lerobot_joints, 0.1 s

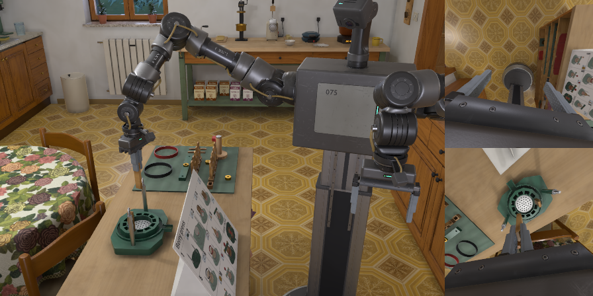R joints -13 123 -31 100 -40 25 22, 320 -672 266, 0 1 -100, 99 -11 0, 8. L joints 117 12 -105 90 -81 27 167, 538 107 380, 0 0 -100, 0 -100 0, 110. Torso joints 845. Base. Camera 1434 46 932, -85 -31 -42, -33 94 -2
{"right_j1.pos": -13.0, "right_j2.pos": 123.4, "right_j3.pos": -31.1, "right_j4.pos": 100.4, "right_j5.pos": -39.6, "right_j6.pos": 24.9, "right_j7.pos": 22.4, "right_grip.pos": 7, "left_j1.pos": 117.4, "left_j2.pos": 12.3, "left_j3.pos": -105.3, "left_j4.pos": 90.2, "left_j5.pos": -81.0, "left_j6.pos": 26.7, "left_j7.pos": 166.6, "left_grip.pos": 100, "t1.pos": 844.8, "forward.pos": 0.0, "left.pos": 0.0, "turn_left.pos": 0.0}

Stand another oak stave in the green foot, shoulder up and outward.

{"right_j1.pos": -19.2, "right_j2.pos": 123.8, "right_j3.pos": -23.9, "right_j4.pos": 94.3, "right_j5.pos": -41.9, "right_j6.pos": 28.5, "right_j7.pos": 31.3, "right_grip.pos": 0, "left_j1.pos": 117.5, "left_j2.pos": 12.3, "left_j3.pos": -105.3, "left_j4.pos": 90.0, "left_j5.pos": -81.1, "left_j6.pos": 26.9, "left_j7.pos": 166.4, "left_grip.pos": 100, "t1.pos": 843.3, "forward.pos": 0.0, "left.pos": 0.0, "turn_left.pos": 0.0}
